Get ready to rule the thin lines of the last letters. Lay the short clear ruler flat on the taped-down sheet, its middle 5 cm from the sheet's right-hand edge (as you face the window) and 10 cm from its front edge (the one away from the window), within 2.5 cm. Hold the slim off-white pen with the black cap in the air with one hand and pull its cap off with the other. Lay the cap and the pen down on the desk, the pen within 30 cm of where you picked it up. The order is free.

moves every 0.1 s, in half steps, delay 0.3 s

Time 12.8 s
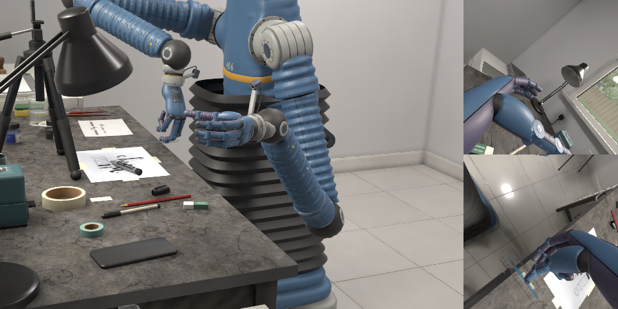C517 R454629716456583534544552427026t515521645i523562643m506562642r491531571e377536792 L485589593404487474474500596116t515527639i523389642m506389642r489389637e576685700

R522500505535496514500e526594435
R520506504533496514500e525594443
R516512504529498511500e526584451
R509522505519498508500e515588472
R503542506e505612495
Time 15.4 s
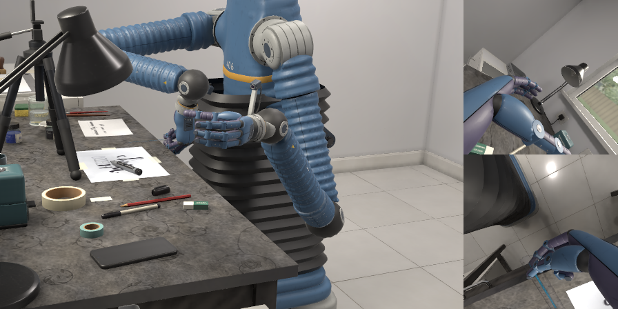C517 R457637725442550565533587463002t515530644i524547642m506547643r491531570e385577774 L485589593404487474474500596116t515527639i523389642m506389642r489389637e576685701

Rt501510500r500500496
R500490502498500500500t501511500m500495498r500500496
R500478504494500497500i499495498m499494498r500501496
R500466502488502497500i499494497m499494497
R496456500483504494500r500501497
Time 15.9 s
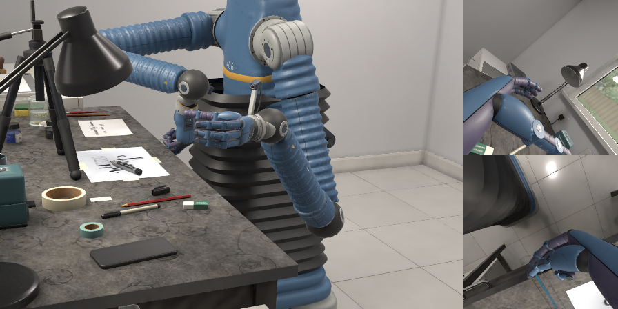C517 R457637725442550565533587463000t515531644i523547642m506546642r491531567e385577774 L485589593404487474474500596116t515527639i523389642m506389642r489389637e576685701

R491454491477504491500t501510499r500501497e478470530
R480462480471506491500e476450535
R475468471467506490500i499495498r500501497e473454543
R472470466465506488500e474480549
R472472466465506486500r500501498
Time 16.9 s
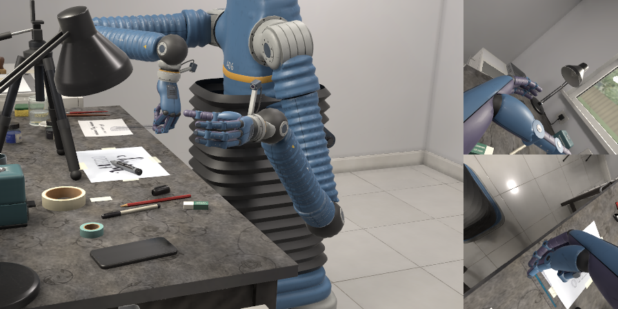C517 R450623714456581540539557428000t515531644i524546642m506546642r491534559e374568793 L485589593404487474474500596116t515527639i523389642m506389642r489389637e576685701

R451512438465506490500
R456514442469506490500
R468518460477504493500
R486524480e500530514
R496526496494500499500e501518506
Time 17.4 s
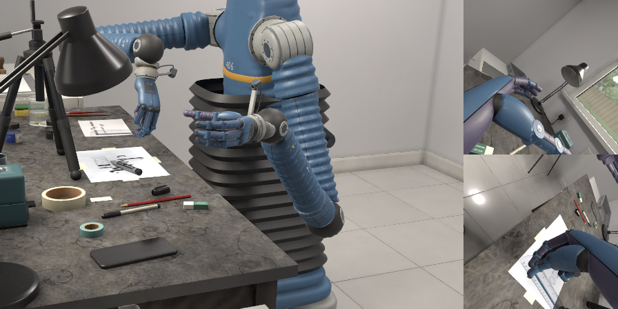C517 R438625697467593514539527412000t515531644i524546642m506546642r491536558e370579805 L485589593404487474474500596116t515527639i523389642m506389642r489389637e577685700

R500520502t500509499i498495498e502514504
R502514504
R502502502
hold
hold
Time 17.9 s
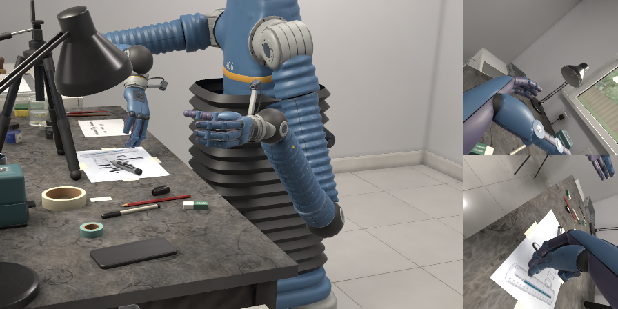C517 R434631691471595504538516409000t515535644i524545641m506543641r491536558e370586810 L485589593404487474474500596116t515527639i523389642m506389642r489389637e577685700

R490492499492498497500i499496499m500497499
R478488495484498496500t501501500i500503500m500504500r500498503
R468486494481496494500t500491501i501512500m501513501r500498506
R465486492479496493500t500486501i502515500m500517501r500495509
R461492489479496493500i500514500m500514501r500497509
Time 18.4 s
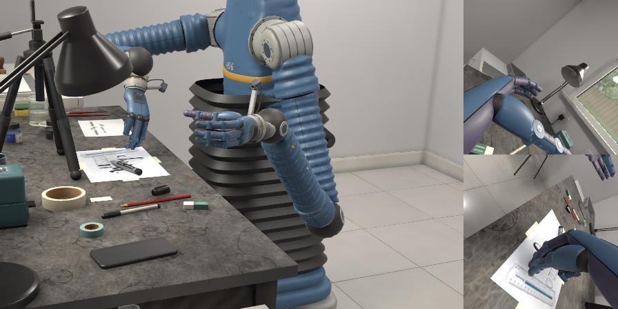C517 R434632690471596503539515409000t515535644i523544642m506544641r491536558e370587811 L485589593404487474474500596116t515527639i523389642m506389642r489389637e576685700

R461496487479496493500t500492500
R461498485481496494500r500500503
R463500488482498496500
R475506493486498496500
R488516499
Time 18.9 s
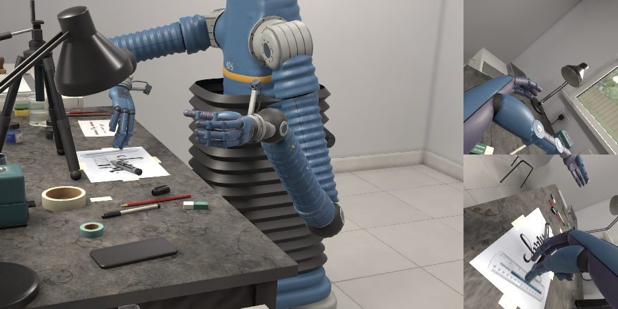C517 R424629686477596483542495410024t515522645i524561642m506561642r491531569e369594823 L485589593404487474474500596116t515527639i523389642m506389642r489389637e577685700

R496518500
R500514500
hold
hold
hold
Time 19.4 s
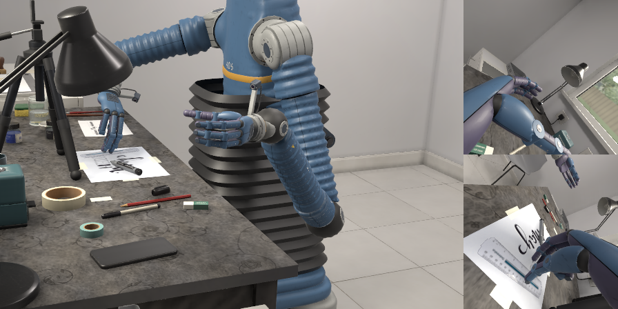C517 R418633684480595474543485411026t515521645i524562642m506562642r491531570e370600829 L485589593404487474474500596116t515527639i523389642m506389642r489389637e577685700

hold
Rt502501500
hold
R502502502t503501500
R504500504
R513500510e500502502
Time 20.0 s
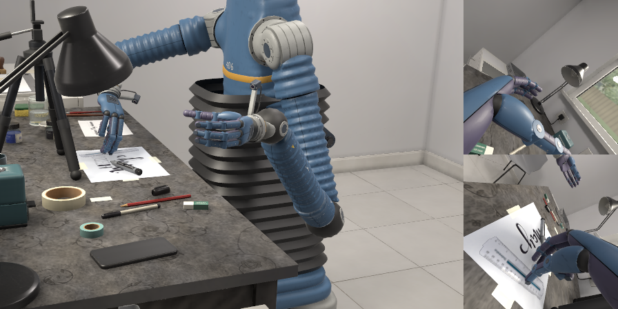C517 R418633684480595475543485411027t513520644i524562642m506562642r491531570e370600829 L485589593404487474474500596116t515527639i523389642m506389642r489389637e576685700

R522500515e500502504
R536500522t503498500
R545500529
R552500534t503497500
R554500535
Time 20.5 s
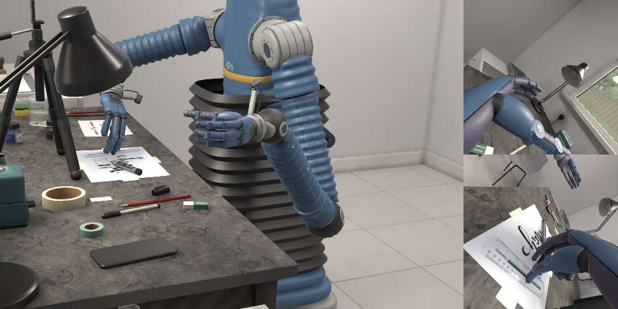C517 R421633685480595474544485411025t514523644i524562642m506562642r491531570e370600829 L485589593404487474474500596116t515527639i523389642m506389642r489389637e577685700

R553502532t502498500
R553502532
R554502535
R554500535
R552500534
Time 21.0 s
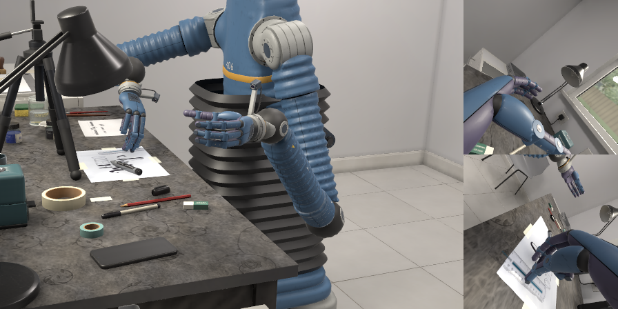C517 R433633692480594474544485411026t514521644i524562642m506562642r491531570e371604830 L485589593404487474474500596116t515527639i523389642m506389642r489389637e577685700

R549500530e504514496
R539500525e505510495
R526500517e504510496
R513500510t503499500e504508500
Re502506500
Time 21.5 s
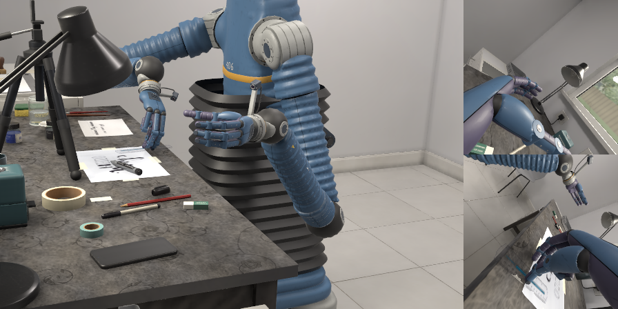C517 R446633700480594474544485411026t514521644i524562642m506562642r491531570e373608829 L485589593404487474474500596116t515527639i523389642m506389642r489389637e577685700

hold
hold
hold
hold
hold
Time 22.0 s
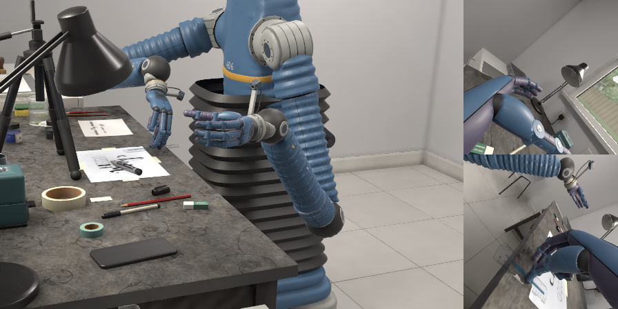C517 R450633702480595475544486411026t515521644i524562642m506562642r491531570e373609829 L485589593404487474474500596116t515527639i523389642m506389642r489389637e577685700

Rt501499500
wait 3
Rt501500500
hold
R504500502
R509500507
R517502510t501500500
R521502513
R519500512
R511500509t502499500
hold
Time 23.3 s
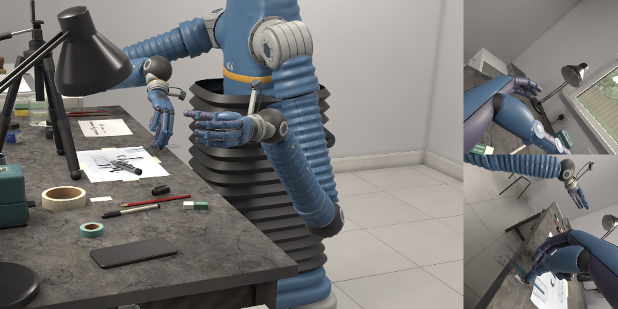C517 R452633703480595475544485411026t514521644i524562642m506562642r491531570e373609828 L485589593404487474474500596116t515527639i523389642m506389642r489389637e576685700

Rt503499500
hold
Rt503498500
hold
hold
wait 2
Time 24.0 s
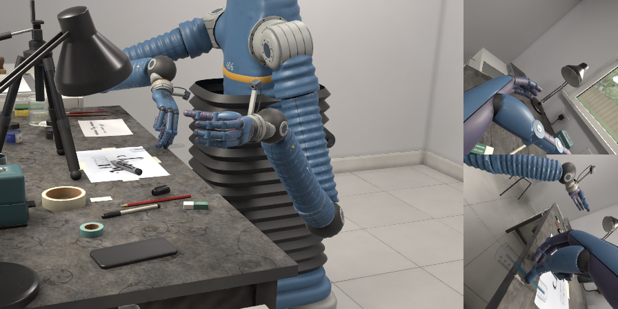C517 R454633704480595475544486411026t515521644i524562642m506562642r491531570e374610827 L485589593404487474474500596116t515527639i523389642m506389642r489389637e576685700

hold
R502488502
R502478502502500500500
R506478501511500505500
R512484497521498509500t499500500
R517488496529498511500t498500500
R517492496533498512500e500432415 L502496502
R517492496535498514500e506432412
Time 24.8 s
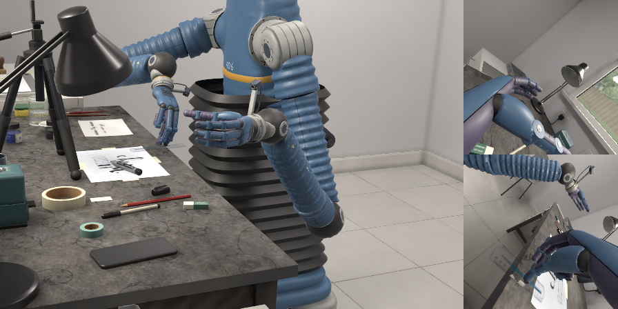C517 R454631704478595478544489411027t517520645i524562642m506562642r491531570e373607824 L485589593404487474474500596116t515527639i523389642m506389642r489389637e576685700

R516494498535496514500e514442415
R516494498535496512500e520450418
R516496498535498512500
R516494498533498514500
R516494498533498514500
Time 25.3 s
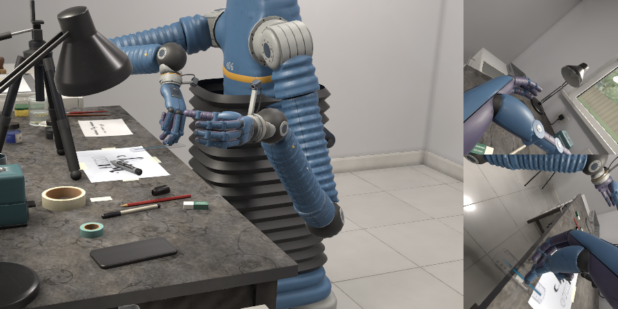C517 R458629704468595505546520413027t515520644i524562642m506562642r491531570e373591803 L485589593404487474474500596116t515527639i523389642m506389642r489389637e576685700

R517496496533498512500
R517498496535496512500
R516498498535496514500
R518498498533498514500
R516498498533498512500
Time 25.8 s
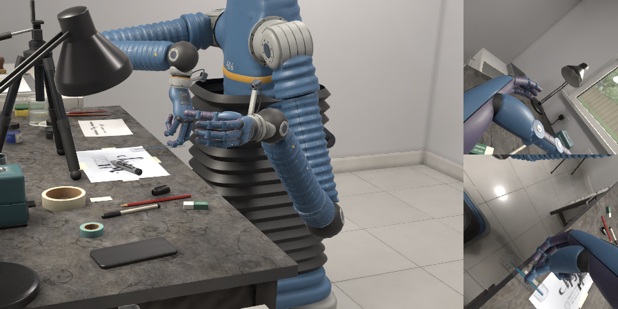C517 R461629704458584533543551425027t515520644i524562642m506562642r491531570e380580783 L485589593404487474474500596116t515527639i523389642m506389642r489389637e576685700

R516498500533498512500
R516498500533498514500
R516502500533496514500
R510518501523498509500
R502532502513498506500
